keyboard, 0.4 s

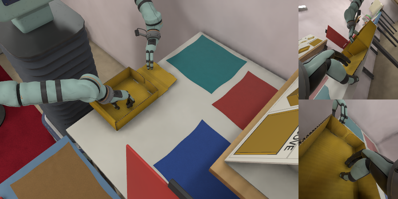R -111 765 518, 2 100 2, 94 -2 35, 26, tips 13 20 104, 18 59 106, 3 58 105. L -6 764 733, -2 87 -50, 3 50 87, 43, tips 13 -11 105, 18 -67 105, 3 -67 106. Base. Camera 780, -1 81 58, 100 1 0

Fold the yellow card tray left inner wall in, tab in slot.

R> z2 L> d2 r22 s11 i2 e10 x2
